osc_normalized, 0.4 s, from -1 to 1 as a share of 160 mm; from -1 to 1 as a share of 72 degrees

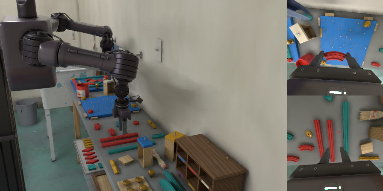R 417 -77 82, 0 0 -100, 3 -100 0, 33. L 497 494 187, 0 0 -100, 0 -100 0, 74. Base. Camera 49 -1289 719, 34 87 -34, 93 -36 0

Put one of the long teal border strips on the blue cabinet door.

[0.000, -0.004, 0.000, 0.000, 0.000, 0.000, 0.39, 0.001, -0.005, 0.001, 0.002, 0.000, 0.000, -0.16, 0.002, -0.277, 0.000]
